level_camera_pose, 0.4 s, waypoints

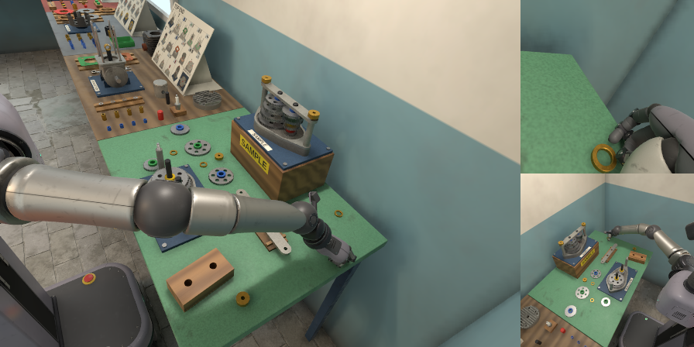R 252 637 422, 14 94 31, 89 1 -45, 23, tips 14 15 90, 13 64 91, 5 37 63, -9 34 56. Base. Camera 636, 7 67 74, 99 -10 0
R563659356514594531589501455023t500500500i500500500m500500500r500500500 B500500500

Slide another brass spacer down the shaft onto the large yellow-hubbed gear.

R563660356514594531590502455017t500504500i500495500m500500499
